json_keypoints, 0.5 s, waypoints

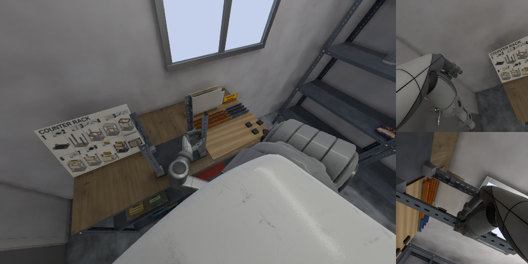R 373 -318 1040, -11 -97 -23, 99 -12 1, 0, tips 17 42 134, 24 56 136, 7 56 136, -11 56 131. L 536 443 1433, 0 0 -100, -100 0 0, 104, tips 9 10 133, 25 -112 135, 7 -113 135, -11 -113 131. Base. Head -42 53. Camera 109 -47 1591, 44 -40 -80, -67 -74 0
{"right": {"points": [386.8, -201.5, 1067.2, 363.5, -316.5, 1040.1, 383.4, -318.8, 1040.2], "thumb": [17.2, 42.1, 134.0], "index": [24.3, 55.9, 136.0], "middle": [6.6, 56.4, 135.6], "ring": [-11.1, 56.3, 131.4]}, "left": {"points": [536.7, 442.8, 1553.2, 474.5, 442.6, 1433.3, 598.2, 442.6, 1433.1], "thumb": [8.8, 9.9, 133.1], "index": [24.9, -112.5, 134.8], "middle": [6.5, -112.6, 135.3], "ring": [-11.3, -113.2, 131.3]}, "base": [0.0, 0.0, 0.000], "head": [-0.732, 0.927]}

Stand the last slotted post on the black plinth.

{"right": {"points": [387.0, -201.7, 1038.7, 363.7, -316.5, 1011.0, 383.7, -318.8, 1011.2], "thumb": [16.2, 55.1, 129.0], "index": [23.6, 47.9, 132.7], "middle": [6.7, 53.4, 134.5], "ring": [-11.6, 52.4, 129.6]}, "left": {"points": [536.8, 442.8, 1553.2, 474.6, 442.6, 1433.3, 598.3, 442.6, 1433.0]}, "base": [0.0, -0.1, 0.000]}
